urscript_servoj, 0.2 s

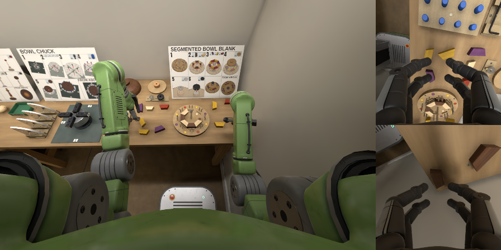R joints 1 -26 62 79 83 162 115, 409 -295 63, -8 -37 -93, 95 -32 4, 36, tips 18 -26 147, 18 26 147, -18 26 147, -18 -26 146. L joints 10 -20 92 43 115 154 -66, 483 265 135, 0 0 -100, 99 16 0, 26, tips 18 21 146, 18 -21 146, -18 -20 146, -18 21 147. Torso joints 678. Base. Head 0 60. Camera 99 0 708, 49 0 -87, 0 -100 0
servoj([0.0149, -0.4452, 1.0836, 1.3725, 1.4447, 2.8317, 2.0034]) # right
rq_move(183) # right
set_thumb([0.018, -0.026, 0.147]) # right
set_index([0.018, 0.026, 0.147]) # right
set_middle([-0.018, 0.026, 0.147]) # right
set_ring([-0.018, -0.026, 0.146]) # right
servoj([0.1694, -0.3411, 1.5990, 0.7588, 2.0002, 2.6955, -1.1562]) # left
rq_move(202) # left
set_thumb([0.018, 0.021, 0.146]) # left
set_index([0.018, -0.021, 0.146]) # left
set_middle([-0.018, -0.020, 0.146]) # left
set_ring([-0.018, 0.021, 0.147]) # left
set_torso([0.678])
set_base([0.000, 0.000, 0.0000])
set_head([-0.0001, 1.0515])

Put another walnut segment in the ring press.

servoj([0.0168, -0.4384, 1.0624, 1.3858, 1.4524, 2.8175, 2.0125]) # right
set_thumb([0.018, -0.025, 0.147]) # right
set_index([0.018, 0.025, 0.146]) # right
set_middle([-0.018, 0.025, 0.147]) # right
servoj([0.1690, -0.3411, 1.5998, 0.7580, 1.9994, 2.6958, -1.1564]) # left
set_ring([-0.018, 0.021, 0.146]) # left
